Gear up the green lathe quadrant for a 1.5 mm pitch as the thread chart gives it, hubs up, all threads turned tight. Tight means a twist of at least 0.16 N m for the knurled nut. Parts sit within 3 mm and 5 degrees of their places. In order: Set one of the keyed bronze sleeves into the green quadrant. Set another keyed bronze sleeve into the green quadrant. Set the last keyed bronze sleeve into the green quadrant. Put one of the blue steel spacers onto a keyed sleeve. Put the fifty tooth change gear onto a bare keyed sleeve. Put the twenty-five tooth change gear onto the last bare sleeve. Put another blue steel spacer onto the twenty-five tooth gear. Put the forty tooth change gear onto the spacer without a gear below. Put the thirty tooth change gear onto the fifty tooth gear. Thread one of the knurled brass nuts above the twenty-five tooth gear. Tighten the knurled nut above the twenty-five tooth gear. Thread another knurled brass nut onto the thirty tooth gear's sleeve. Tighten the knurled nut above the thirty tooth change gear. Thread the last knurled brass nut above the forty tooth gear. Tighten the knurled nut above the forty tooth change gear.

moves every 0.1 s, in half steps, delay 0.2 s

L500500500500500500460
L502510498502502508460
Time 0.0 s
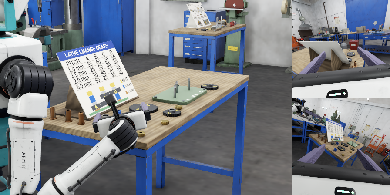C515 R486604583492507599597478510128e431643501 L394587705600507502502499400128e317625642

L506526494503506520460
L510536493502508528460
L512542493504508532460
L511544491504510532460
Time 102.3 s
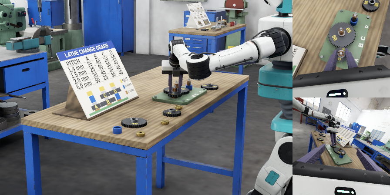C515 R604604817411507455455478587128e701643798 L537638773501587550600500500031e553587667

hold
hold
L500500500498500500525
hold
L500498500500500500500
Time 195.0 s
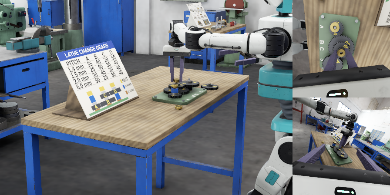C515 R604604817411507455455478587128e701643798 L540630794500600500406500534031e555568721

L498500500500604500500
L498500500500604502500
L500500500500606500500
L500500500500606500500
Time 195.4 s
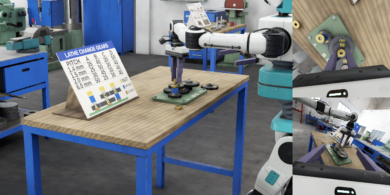C515 R604604817411507455455478587128e701643798 L540630794500600500467500595031e555567720

L500500500502604500500
L500500500500604500500
L500500498500604500500
L500500498500604500500
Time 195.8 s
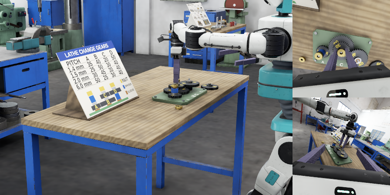C515 R604604817411507455455478587128e701643798 L540630794500600500536500593031e555567721

L500500498500606500500
L498500498500606500500
L498500498500604500500
L498500498500604500500
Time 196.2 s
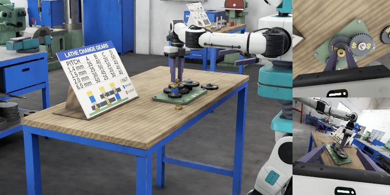C515 R604604817411507455455478587128e701643798 L540630794500600500592500540031e555567720

L498500498500604500500
L498500498500604500500
L496500498500604500500
L496500498500604500500
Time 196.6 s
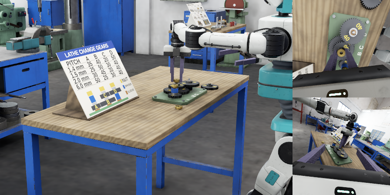C515 R604604817411507455455478587128e701643798 L540630794500600500593500462031e554567720

L496500498500604500500
L496500498498604500500
L496500498498604500500
L496500498500604500500
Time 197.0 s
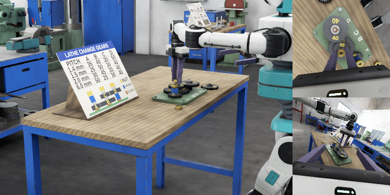C515 R604604817411507455455478587128e701643798 L540630794500600500538500408031e554566720

L496500498500604502500
L496500500500604502500
L496500500500604500500
L496500500500604500500
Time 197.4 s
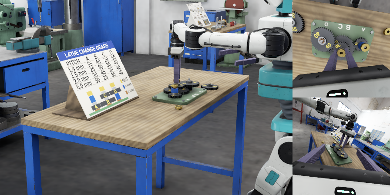C515 R604604817411507455455478587128e701643798 L540630794500600500461500408031e554566720

L496500500500598502510
L496500500500564502508
L496500500500524500500
L498500502500504500500
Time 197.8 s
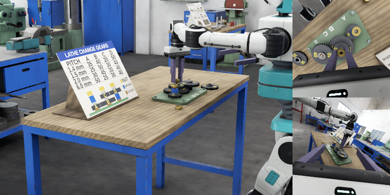C515 R604604817411507455455478587128e701643798 L539630794500600500412500453041e554566720

hold
hold
hold
hold
